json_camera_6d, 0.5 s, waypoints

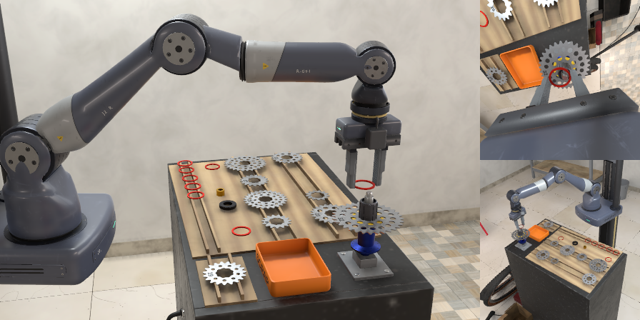R 235 37 1116, 0 93 37, 98 -8 20, 42. Base. Camera 624, -1 -93 -36
{"arm": {"position": [0.235, 0.037, 1.116], "rotation": [-0.217, -0.355, 0.909, 0.976, -0.083, 0.201], "gripper": 0.042}, "base": [0.000, 0.000, 0.000]}

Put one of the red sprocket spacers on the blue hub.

{"arm": {"position": [0.246, 0.058, 1.118], "rotation": [-0.217, -0.352, 0.911, 0.976, -0.089, 0.199], "gripper": 0.032}, "base": [0.000, 0.000, 0.000]}
